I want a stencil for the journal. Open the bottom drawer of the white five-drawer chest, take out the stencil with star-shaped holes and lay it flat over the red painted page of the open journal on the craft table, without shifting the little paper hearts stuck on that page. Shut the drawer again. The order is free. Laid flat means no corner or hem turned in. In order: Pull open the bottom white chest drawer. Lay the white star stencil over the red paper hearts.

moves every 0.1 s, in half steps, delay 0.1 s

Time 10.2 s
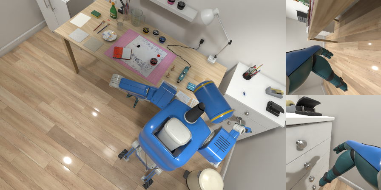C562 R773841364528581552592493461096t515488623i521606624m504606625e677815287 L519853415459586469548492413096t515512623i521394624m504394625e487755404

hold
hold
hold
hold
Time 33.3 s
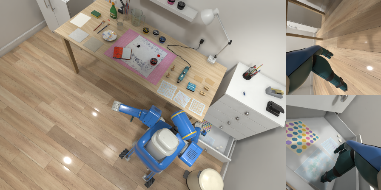C562 R739981380500600500588500453061t515495625i515598625m506544574e678925317 L519963416459586469549492413096t515512623i521394624m504394625e488864405

hold
R501518503
R500538504
R499550506e508496511
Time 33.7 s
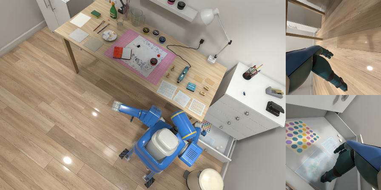C562 R739983380500600500588500453061t515495625i515598625m506544574e678925317 L519963416459586469549492413096t515512623i521394624m504394625e488864405

R501548503e516492508
R502540501e513492506
R500534500
R500526500
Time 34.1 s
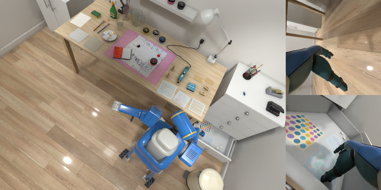C562 R739992380500600499588500453061t515495625i515598625m506544574e680923319 L519963416459586469549492413096t515512623i521394624m504394625e488864405

R500518500
hold
R500500500
hold
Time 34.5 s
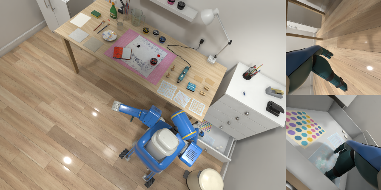C562 R739996381500600500588500453061t515495625i515598625m506544574e680923321 L519963416459586469549492413096t515512623i521394624m504394625e488864405

hold
R500500500
R500506500
R500510500
R499512497
R499512497t501501500
Rt502501500
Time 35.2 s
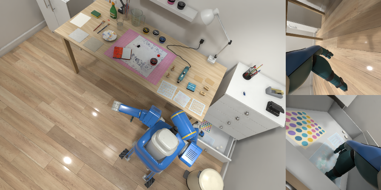C562 R739996381501600500588499453062t514494624i514598625m506544574e680923322 L519963416459586469549492413096t515512623i521394624m504394625e488864405

Ri501500500
hold
Rt503502500i502500500
hold
Rt503503501
Rt502509501i501493501
Rt501508501
R497512496
Rt501507501i500494501
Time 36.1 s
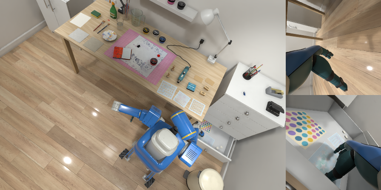C562 R739996381501600500588500453060t514495624i515597625m506544574e680923322 L519963416459586469549492413096t515512623i521394624m504394625e488864405

Rt501513502i500488502m500500498
Rt502519502i501481502m500500497
Rt502520501i501481501m500500497
Rm500500497
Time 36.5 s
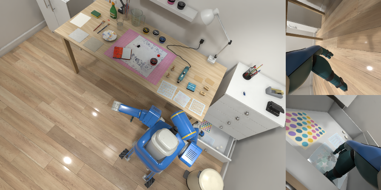C562 R740996381501600500588500453046t515504625i515588626m506544572e680923322 L519963416459586469549492413096t515512623i521394624m504394625e488864405

Rt501514500i501488500m500500497
Rt501511499i501490499m500500497
Rt501508499i501493499m500500497
Rt500505499i500495499m500500497
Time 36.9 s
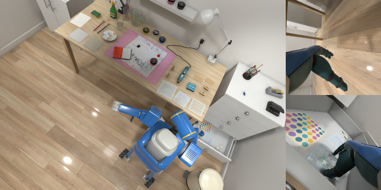C562 R740996381501600501588500453036t515511625i515581626m506544568e680923322 L519963416459586469549492413096t515512623i521394624m504394625e488864405

Rt500505500i500496500m500500497
hold
Rt500504500i500497500m500500501
R496514494t500506500i500495500m500500503
R496510494t501511499i501490499
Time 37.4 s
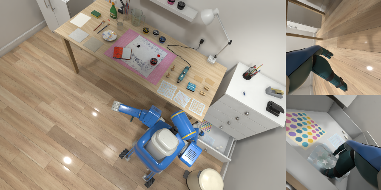C562 R740996381501600501588500453036t515511624i515581625m506544566e680923322 L519963416459586469549492413096t515512623i521394624m504394625e488864405

R496508494t501517498i501484498m500501500
R496504494t501518498i501484498m500500497
R498502495t501516498i501487498m500500497
R498500495m500500497
